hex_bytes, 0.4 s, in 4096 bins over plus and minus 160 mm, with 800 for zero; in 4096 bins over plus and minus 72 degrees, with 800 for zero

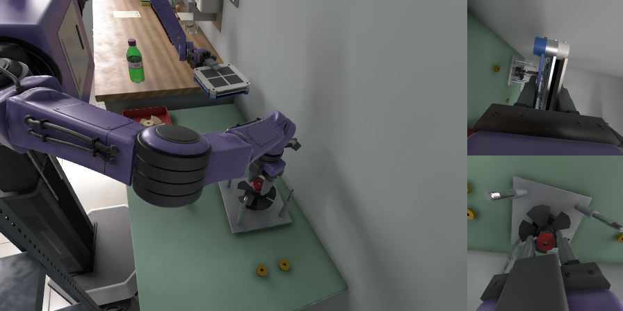R 151 593 469, 0 100 0, -63 1 78, 45. L 2 493 898, 66 1 -75, 1 -100 0, 36. Base. Camera 696, 9 71 69, 99 -13 0

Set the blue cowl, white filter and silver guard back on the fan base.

8078087FA7FE80180AFEC800800800800800800FFF800800800
